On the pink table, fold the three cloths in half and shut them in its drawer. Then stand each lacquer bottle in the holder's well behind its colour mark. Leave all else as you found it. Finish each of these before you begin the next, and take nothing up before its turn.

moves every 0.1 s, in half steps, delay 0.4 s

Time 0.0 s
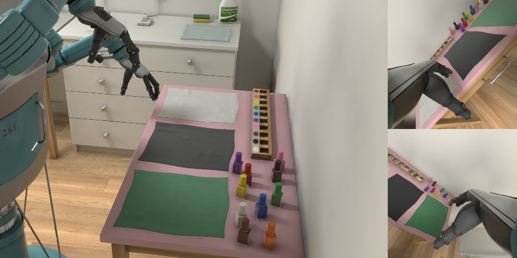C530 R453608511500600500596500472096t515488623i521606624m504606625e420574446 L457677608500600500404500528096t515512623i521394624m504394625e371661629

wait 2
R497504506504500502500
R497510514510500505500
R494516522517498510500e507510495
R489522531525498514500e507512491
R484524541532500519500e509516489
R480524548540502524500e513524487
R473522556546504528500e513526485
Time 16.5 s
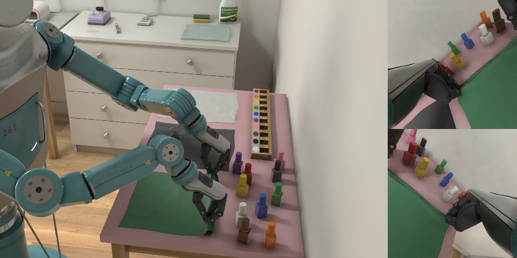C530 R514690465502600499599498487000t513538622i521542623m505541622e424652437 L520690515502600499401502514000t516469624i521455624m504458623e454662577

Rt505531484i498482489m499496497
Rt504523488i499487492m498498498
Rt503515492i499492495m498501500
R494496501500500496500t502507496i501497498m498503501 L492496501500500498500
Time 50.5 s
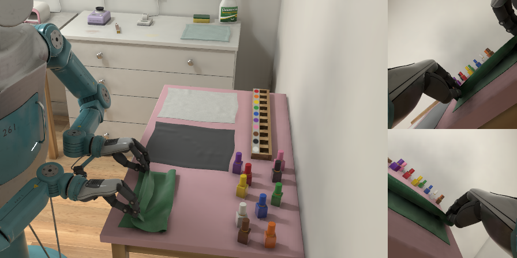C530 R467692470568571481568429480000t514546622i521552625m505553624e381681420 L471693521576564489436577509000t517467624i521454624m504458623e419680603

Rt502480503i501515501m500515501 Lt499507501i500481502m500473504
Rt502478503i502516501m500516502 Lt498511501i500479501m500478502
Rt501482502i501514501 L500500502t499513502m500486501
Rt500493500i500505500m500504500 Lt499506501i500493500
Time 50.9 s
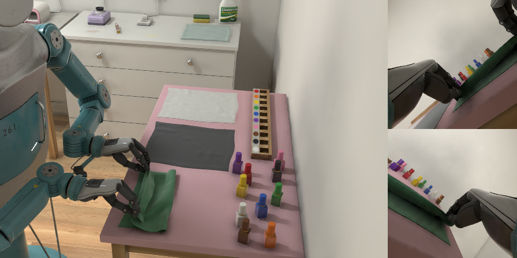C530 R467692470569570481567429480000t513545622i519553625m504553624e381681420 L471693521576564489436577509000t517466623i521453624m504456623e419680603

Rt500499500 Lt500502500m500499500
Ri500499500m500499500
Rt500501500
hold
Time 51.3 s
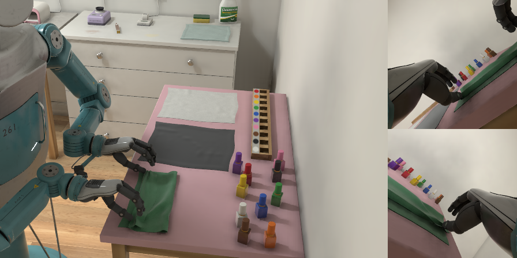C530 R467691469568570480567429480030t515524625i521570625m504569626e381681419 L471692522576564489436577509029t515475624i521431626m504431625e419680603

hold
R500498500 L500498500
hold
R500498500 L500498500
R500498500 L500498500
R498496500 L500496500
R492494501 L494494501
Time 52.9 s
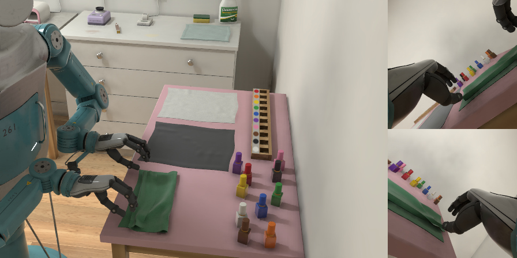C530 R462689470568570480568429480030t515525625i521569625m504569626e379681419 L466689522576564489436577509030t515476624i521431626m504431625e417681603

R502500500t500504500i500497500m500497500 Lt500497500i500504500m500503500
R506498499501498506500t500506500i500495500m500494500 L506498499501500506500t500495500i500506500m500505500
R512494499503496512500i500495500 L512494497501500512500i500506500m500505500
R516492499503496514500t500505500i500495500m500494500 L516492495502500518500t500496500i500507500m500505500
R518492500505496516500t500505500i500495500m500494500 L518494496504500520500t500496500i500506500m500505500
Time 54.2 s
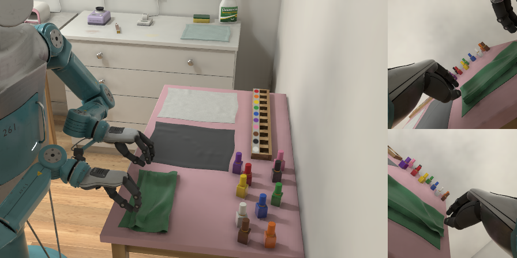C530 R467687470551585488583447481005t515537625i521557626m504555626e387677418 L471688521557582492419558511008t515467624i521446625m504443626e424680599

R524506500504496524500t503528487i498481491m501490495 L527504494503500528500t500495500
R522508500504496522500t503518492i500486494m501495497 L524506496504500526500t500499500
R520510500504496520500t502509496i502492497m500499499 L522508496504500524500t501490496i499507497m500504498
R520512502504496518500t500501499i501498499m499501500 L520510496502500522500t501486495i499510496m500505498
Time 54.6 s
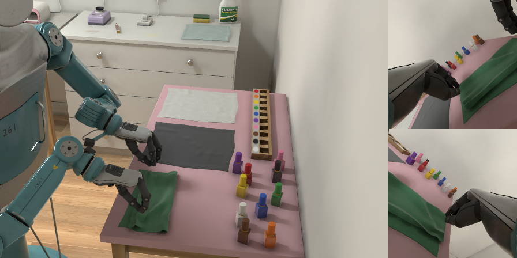C530 R472687470535594493592465483000t515541624i521552625m504551625e394674419 L475687520538592495409539513000t516462624i521449626m504449626e429679595

R518512500503498516500t500500499m499501500 L520510498502500518500t502483493i499512495m501505497
R514508499503498514500i501498499 L516508497503500514500t501492497i499506497m500501499
R508506501 L508504499501500508500t500499499i499502499m500499500e512492495
Ri500498500 Lt500500499
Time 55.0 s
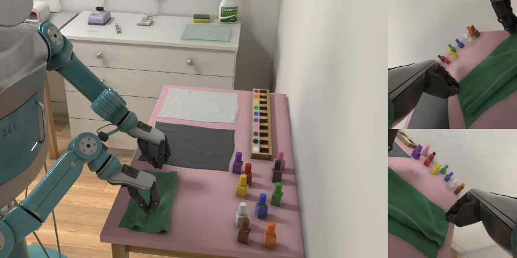C530 R476689470519598497597481485000t515544623i520552625m505548624e400671421 L480689519520598497403520513000t515460624i521449626m504450625e434677590

R500500500 Li500502499
L500500500
hold
R500506500500500502500 L500506500500500502500
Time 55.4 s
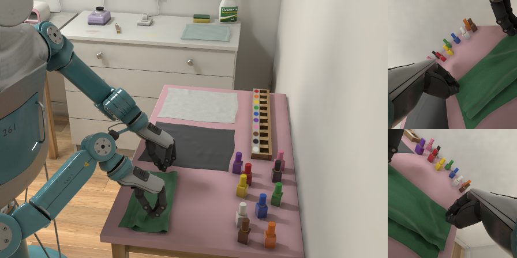C530 R479691470509600499599491487000t515542623i522552625m504549624e404669423 L483691518509600499401509514000t515458624i521449625m504451624e437676587

R498512500 L498514498
R496518502500500504500 L498518498500500502500
R496520500500500504500 L498520498502500504500
R498520500 L498520498
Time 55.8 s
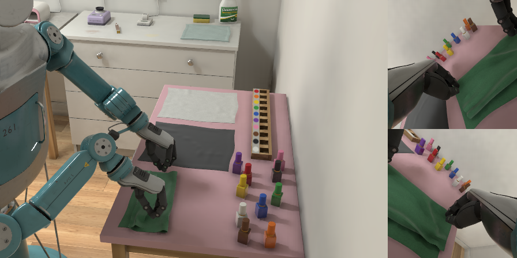C530 R479691470509600499599491487000t515542623i522552626m504549624e403670423 L483691519509600499401509514000t515459623i521449625m504451624e438676587

R496516500500500502500 L498516500500500502500
R488510503e495500493 L490508501
R480504504t500503500i499497499 L480504502
R476500502 L474502504
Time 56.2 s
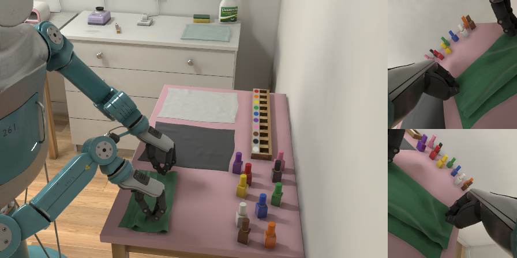C530 R478694470506600499599493487000t515542623i522552626m504549624e403670423 L482694518507600499401507514000t515459623i521449625m504451624e437677587

R474500502 L473500506t501491498i499508498m500504499
R474500504t502516494i499489495m501494498 L476498504t503477491i498518493m501508497
R474500504t504529485i498479489m501490495 L476500502t505465481i496527486m501512493
R476500504t506536479i497475485m501488493 L474502504t506465480i497527485m501511493
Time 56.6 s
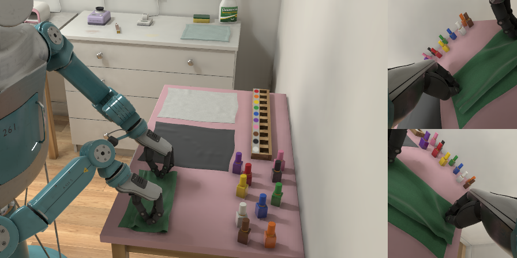C530 R476696471506600499599494487000t515542623i522552626m504549624e401671422 L480696518506600499401506514000t515459623i521449625m504451624e435678588

R476502504t506534480i497476487 L474500504
R474500504i497476487 L476500504
R474500504 L476500504
R474500504 L474500504
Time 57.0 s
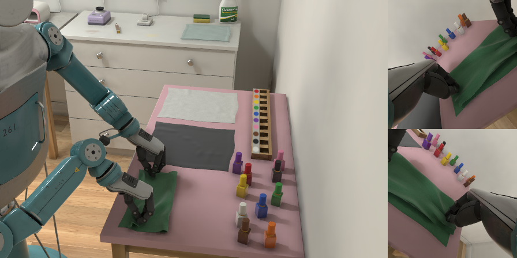C530 R471696471506600499599494487000t515544623i521551625m504548624e398672421 L475696519506600499401506514000t514457623i520451625m505453624e433679589

R476500504 L476500502
R486500501i497475486 L486500501
L494500499
hold
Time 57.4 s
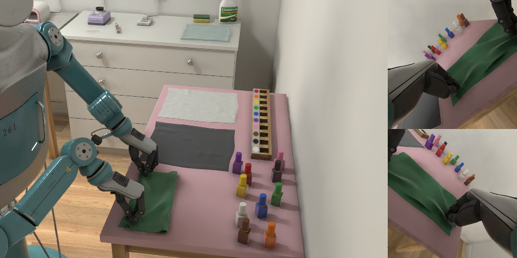C530 R465696472506600499599494487000t514548622i522550625m505547624e396674420 L469697520506600499401506514000t513455622i521452625m504453624e430680590

Ri497475486 L500500500
hold
Rm500489494
hold
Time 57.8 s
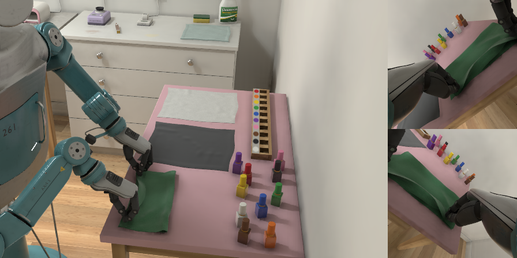C530 R462697472506600499599494487000t514547622i521551625m505547624e394675420 L466697520506600499401506514000t513455622i521452625m504453624e429681590

hold
Rm500489493
hold
hold
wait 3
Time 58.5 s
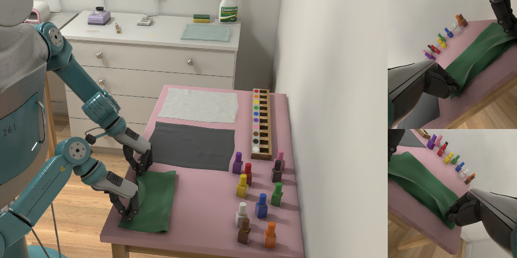C530 R462696472506600499599494487000t514548622i522550625m504547624e394675420 L466696520506600499401506514000t513455622i521452625m504453624e429681590

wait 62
R493500505502498500500 L494500497500502500500
R485500509502494500500 L488500497500506500500e504498504
R479500510500492500500 L482500494500510500500e503498506
R477500512500490502500 L480500494500510500500e499498506
R475500514500490502500 L476500494500510502500m501511494
R473500514500488500500 L474500496500512500500
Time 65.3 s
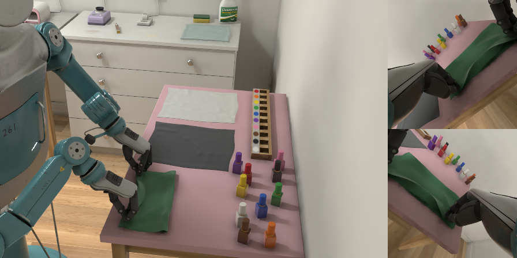C530 R461696473506600500599494488000t513548622i522550625m503547624e394675420 L465697520506600499401506515000t513455622i521452625m504453624e429681590

R471502511500488498500 L472500496500512498500
R471500509500488498500 L472500496500512498500t507468481m501511493
R471498509500490498500e489498487 L472500496498510498500
R473498510500490496500 L474498498498510498500
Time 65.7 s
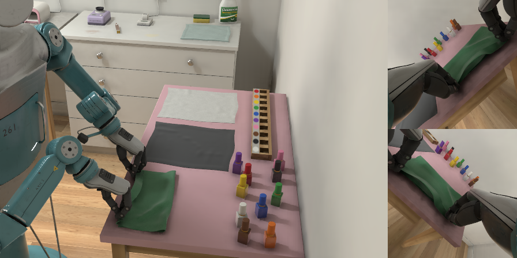C530 R456696476505600500600495495000t513548622i522550625m503547624e392675419 L461696519505600498403505522000t513455622i521452625m504453624e429681591

R477498508500492496500 L478498500498508498500
R481498506500492498500 L482498500500506498500t504478489i498515492m500505496
R490500503 L488500499t506469482i496524486m501511493
Rt505520490i498484492m501495497 L496500500t507468481i496526485
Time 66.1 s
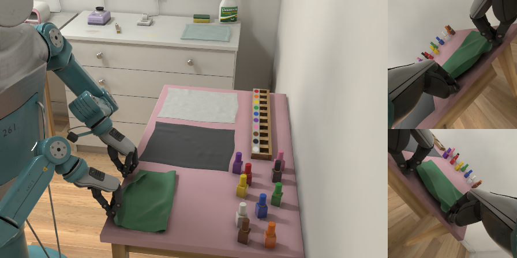C530 R449696478507600500600493503000t513548622i522550625m503547624e389676417 L455696518507600497405507530000t514455622i521452625m505453624e427681593

Rt503515492i499487494m501497498 Lt507468481
Rt502510495i500491496m500499499 Li496525486
Rt501506496i498494497m500499499 Lt505479489i498514492m502505497
Rt500500499i497501501m500499500 Lt502495497i500504498m501500499
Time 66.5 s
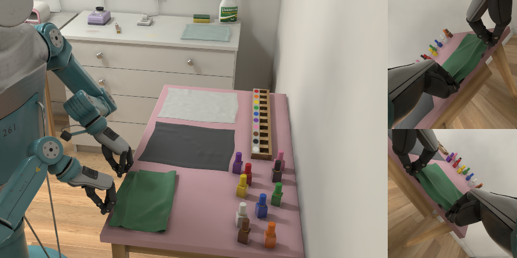C530 R446696479509600501599491508000t513548622i521550625m503547624e387676415 L452696518508600497406509534000t513454622i522452625m503453624e426681594

Rt499494501i499504502m500501501 Lt503491495i500507497m500501499
Rt499494501m500502501 L500500500500500498500t502491495i500508497
R500496496499504494500t499487502i501508502m499508502 L504496498499500494500t500501498i500500499m499494501
R501492492499508488500t499473503i502522503m499524503 L506492497497500490500t499521502i500482503m498480503
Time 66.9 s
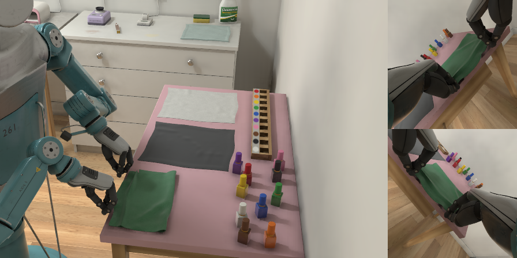C530 R446696479509600501599491508000t514550621i524547624m503549624e387676415 L452696518508600497406509534000t513453622i521453625m503453624e425681594

R501490488499510484500t499465502i503528503m499530502 L509490495495500486500t499533502i501468502m499471502
R501488484498510482500t500474501i501523501m500520500 L510490495494498481500t500530502i501474501m500476500
R502486482498512480500t501486500i499514499m501512499 L512488495492498479500i499483499m502485499
R502488482496512478500t501495500i497506498 L515486493492498479500t501507500i498493498
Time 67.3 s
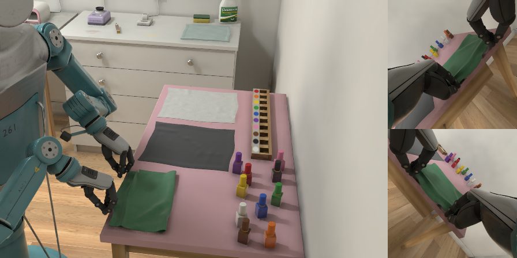C530 R447695478512599500599489506000t513542621i524553626m502553626e386676415 L452695518511599496406512533000t513455621i524450625m502448625e425681594

R504486482496514476500t501499500m501503499 L515484493492498477500t501502501i498497499
R504486482498514474500 L515484493492498475500e499496508
R504486480498514474500i499500499m501500499 L515486493492498475500i499500500m501500500
R502486480496514476500t501501501 L517486493492498475500t501499500
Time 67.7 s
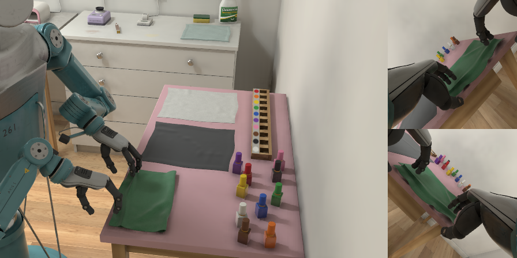C530 R447693475523597498597477499051t513513623i525579628m502578627e383677414 L455693517523597493408524532050t513486623i524422627m502421626e424681596

R504486480496514476500i499499499m501499500e484502497 L515486493492498477500i499501499m501501499
R504486482498514476500 L515486493492498477500t501499500
R504488482498512478500 L515488493492498479500i499500500
R501490484498512480500t501501500 L512490495494498481500
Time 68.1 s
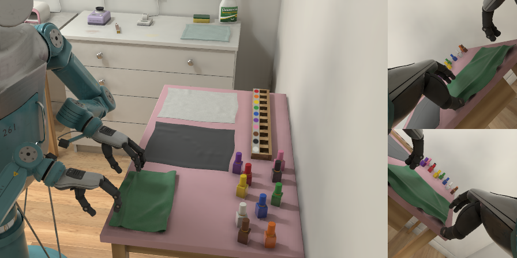C530 R449689470542590492590457489055t514512623i522581626m504581625e377678413 L459689515541590487414543528055t514488624i522419626m504419626e424681597

R501492486498510482500 L510492497495498484500
R503492490497508486500 L508492497495498486500
hold
R500500498500502498500
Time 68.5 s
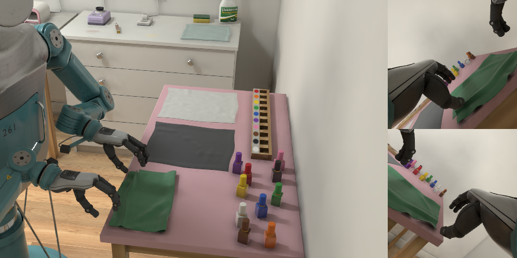C530 R450686466556582486580443482053t514513624i522580625m504580625e374679413 L463686513555582483422558524053t515487624i521419625m504420625e423681598

hold
R500500500
hold
B499506502
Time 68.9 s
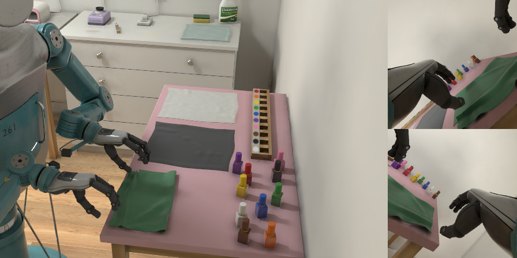C530 R451685465561577482574436479052t515513624i522580625m504580625e372679413 L464685513562577482427564522053t515487624i521419625m504420625e422681599

B497518506
B494531510
L502500504 B492541514
B490550516
B488556518
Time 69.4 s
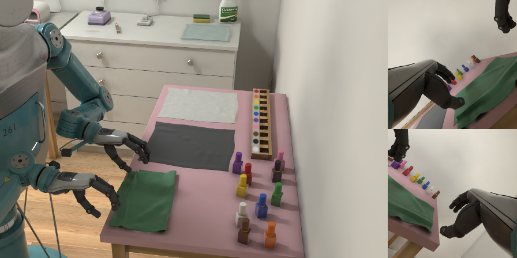C530 R451685465562577482574436478052t515513624i522580625m504580625e372679414 L464685513562577482427564522053t515487624i521419625m504420625e422681600

B488560520
B488560521
B488558520
B489554518
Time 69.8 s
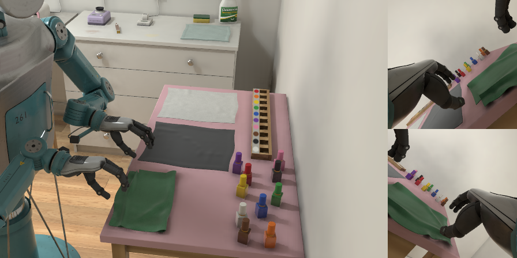C530 R454685487562577485574436481052t515513624i522580625m504580625e378679432 L466685535562577484426564519053t515487624i521419625m504420625e420681620

B490548516
B492539513
B495528509
B497515505
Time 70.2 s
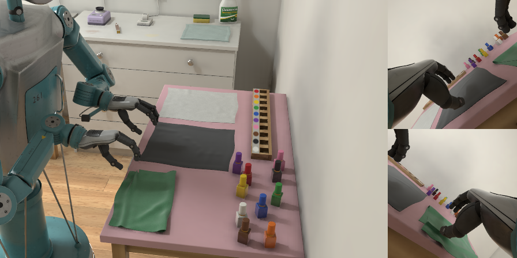C530 R458685521563577489576436486052t515513624i522580625m504580625e385680461 L467685570563577488425564514053t515487624i521419625m504420625e416681651

hold
hold
hold
hold
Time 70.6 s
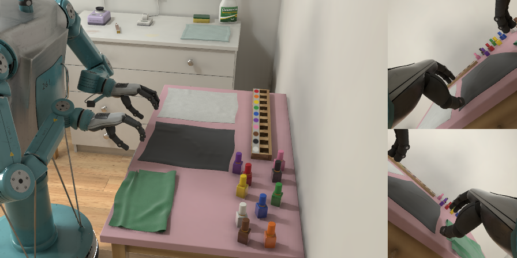C530 R459684544564577491576436489052t515513624i522580625m504580625e389680481 L466685593564577490424564511053t515487624i521419625m504420625e412681672

hold
hold
Lt500505500i500504500m500504500
Lt497515501i501511501m499511502
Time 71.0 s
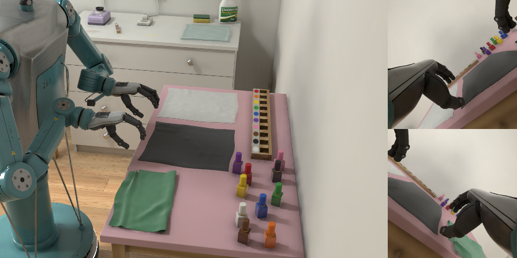C530 R459685544563577491576436490052t515513624i522580625m504580625e389680482 L466685594564577491424564511053t515487624i521419625m504420625e411681673

Lt497519500i502509502m499510503
Lt497520498i501509502m500511502
Lt497520495i500512500m500513499
Lt498515495i499514498m501512498
Lm500508498
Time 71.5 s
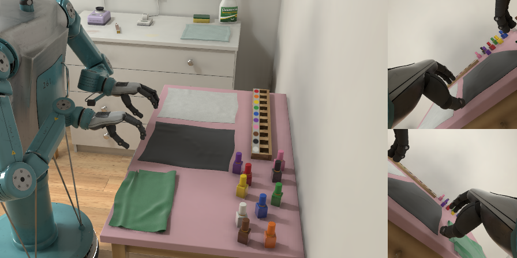C530 R459685545564577491576436490052t515513624i522580625m504580625e389679482 L466685594564577491424564511054t514493625i521423626m504424626e411681673

hold
hold
Rt497484500i500487500m500487500
Rt497482501i501491502m499490503
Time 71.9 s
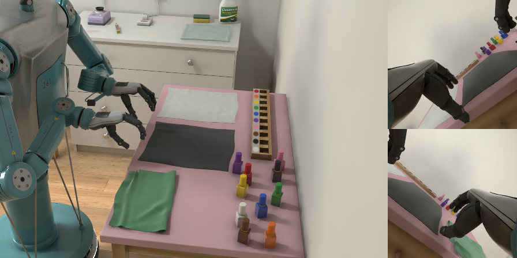C530 R459685545564577491576436490052t515513624i522580625m504580625e389679482 L466685594564577491424564511062t510516621i522438627m504439626e411681673

Rt496480499i501491502m499489502
Rt497481495i500490500m500487499
Rt498484494i499487498m501487497
Ri499489498
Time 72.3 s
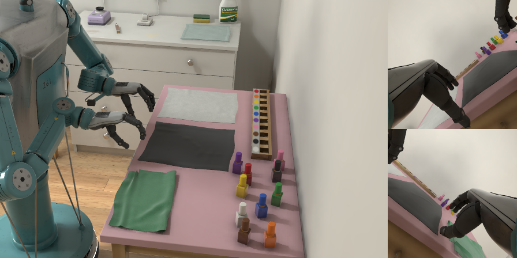C530 R459685545563577491576436490053t515510624i522577626m504577626e389679482 L466685594564577491424564511064t510521619i521443626m504443625e411681673

hold
Rm500499500
hold
hold
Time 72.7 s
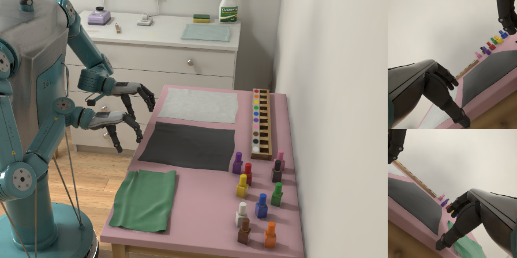C530 R459685545564577491576436490062t510485621i522563626m504560626e389679482 L466685594564577491424564511064t510521619i521443626m504443625e411681673

R506506501501500506500 L508506501501500506500
R512510501501500512500 L514510501501500512500
R516514503503500516500 L520514502503500516500
R518516504502500520500 L522516502502500520500
R520518504502500522500 L526518502502500522500
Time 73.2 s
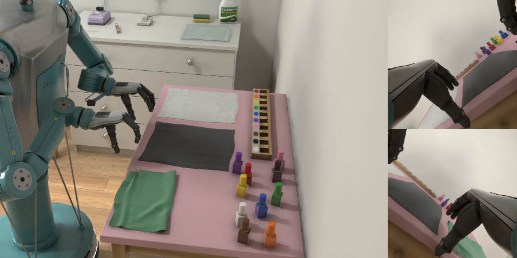C530 R459685545564577491576436490063t510479619i521557625m504557625e389679482 L466685594564577491424564511064t510521619i521443626m504443625e411681673

R522520504504500522500 L526520502504498522500
R522520504504500522500 L526518504504498522500
R520518502502498520500 L524516504502500520500
R518516502502498518500 L522516502502500518500
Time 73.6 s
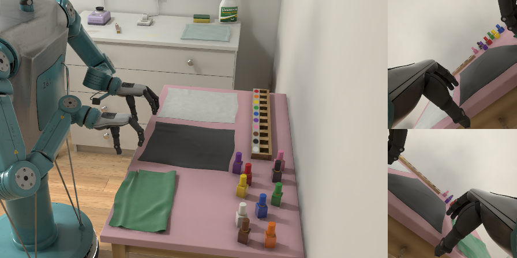C530 R462688545554584493583445489063t510479619i521557625m504557625e392680484 L470688594555583492417555511064t510521619i521443626m504443625e414680672

R514514501503500514500e520494504 L518516502503500514500
R510516501 L512518501501500508500
R508522501500500502500 L508522501e502496504
R504520500 L504520500
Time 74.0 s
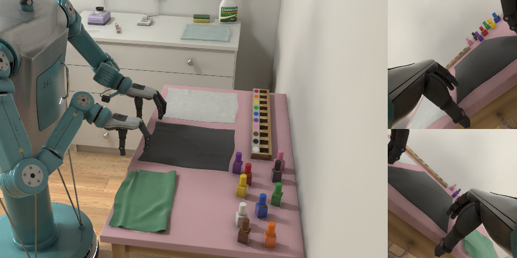C530 R466692546540591495591460488063t510479619i521557625m504557625e396679486 L474692595540591494409541512064t510521619i521443626m504443625e418679670

R502516500 L502516500
R500512500 L500512500
R498508500 L498508500
R496506500500500496500 L494506499500500498500
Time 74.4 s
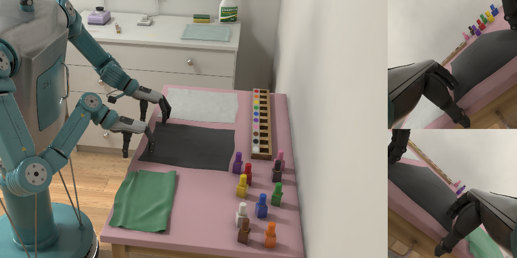C530 R468696546534594496593466488063t510479619i521557625m504557625e398679487 L477696595534594496407534512064t510521619i521443626m504443625e420679670

R492506501499500492500 L490506501499500494500
R486506501499500490500 L484508503499500488500
R482506502499500486500 L480508502499500486500
R480508502497500484500 L476508504497500484500
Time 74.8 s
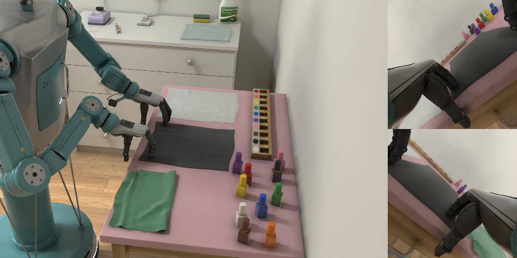C530 R468699546534594495593465488063t510479619i521557625m504557625e397679487 L477698595535594495407535512064t510521619i521443626m504443625e419679670

R478506502497500484500 L474508504497500484500
R478506504498500482500 L474508504498500482500
R478506504498500480500 L474508504498500482500
R478506502498500480500 L474508504498500482500
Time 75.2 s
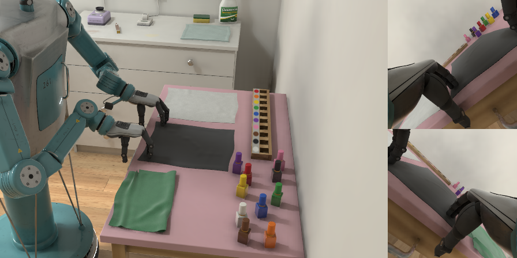C530 R467699546542591495590458488065t510479619i521557625m504561627e394680486 L475699596542591495410542512066t510521619i521443626m504438627e416680672

R478506502498500482500e478502494 L474508504498500482500
R480506502498500482500e482502496 L474508502498500482500
R482506502498500482500e482504498 L476506502498500482500
R482506502497500484500e482504500 L478506502497500484500
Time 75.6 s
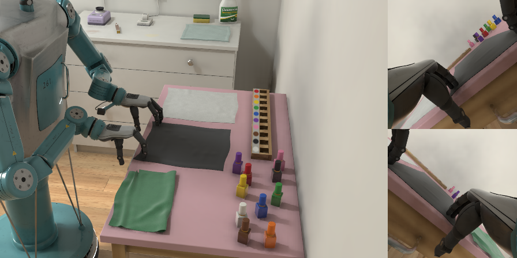C530 R463699547554584493583445489065t510479619i521557625m504560626e388682485 L471699596554584493417555511066t510521619i521442626m504439627e409681675

R484504503497500486500e486502501 L480506502497500486500
R490504501
L494502501
R498502500 L498502502500500500500
